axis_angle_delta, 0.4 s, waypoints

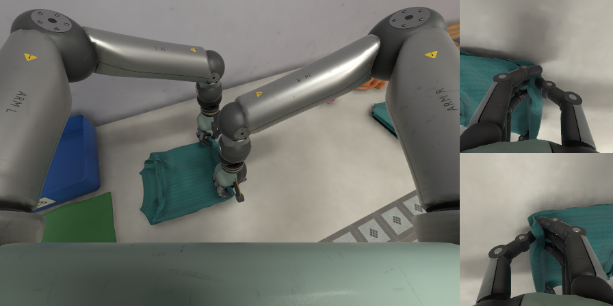R 361 2 60, -2 5 -100, -33 94 6, 6, tips 0 -8 141, 23 11 145, 0 16 147, -23 11 146. L 560 72 59, -2 6 -100, 33 -94 -6, 6, tips 0 6 141, 23 0 142, 0 -17 146, -23 -10 145. Base. Head 0 58. Camera 125 1 651, 53 0 -85, 0 -100 0

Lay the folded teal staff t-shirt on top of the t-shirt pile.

right position: -0.4 1.0 5.6; rotation: -1.00 -0.03 0.00 0.7; gripper: 0.0; thumb: 0.0 1.6 -0.8; index: 0.0 -1.0 -0.4; middle: 0.0 -1.5 -0.5; ring: 0.0 -0.9 -0.3
left position: -0.4 1.0 5.6; rotation: -0.95 -0.09 0.30 1.0; gripper: 0.0; thumb: 0.0 -1.5 -0.9; index: 0.0 0.1 0.0; middle: 0.0 1.6 -0.5; ring: 0.0 0.9 -0.3
base: 0.0 0.0 0.0
